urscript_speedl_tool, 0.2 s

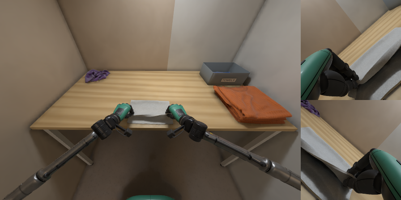R 106 458 390, -18 84 52, -28 -55 79, 0, tips 17 42 126, 22 55 127, 2 48 124, -13 47 121, -28 49 109. L -113 459 397, 18 84 52, -29 55 -79, 0, tips 13 -40 125, 22 -50 126, 3 -51 128, -13 -47 122, -28 -49 109. Base. Head 0 34. Camera 504, 0 66 75, 100 0 0

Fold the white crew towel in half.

speedl(in_tool([-0.001, -0.008, 0.003, 0.00, 0.00, 0.00]), a=5) # right
rq_move(255) # right
set_thumb([0.000, 0.000, 0.000]) # right
set_index([0.000, 0.000, 0.000]) # right
set_middle([0.000, 0.000, 0.000]) # right
set_ring([0.000, 0.000, 0.000]) # right
set_little([0.000, 0.000, 0.000]) # right
speedl(in_tool([0.001, 0.004, 0.001, 0.00, 0.00, 0.00]), a=5) # left
rq_move(255) # left
set_thumb([-0.004, 0.009, 0.010]) # left
set_index([0.002, -0.006, 0.004]) # left
set_middle([0.000, 0.000, 0.000]) # left
set_ring([0.000, 0.000, 0.000]) # left
set_little([0.000, 0.000, 0.000]) # left
set_base([0.000, 0.000, 0.00])
set_head([0.00, 0.00])
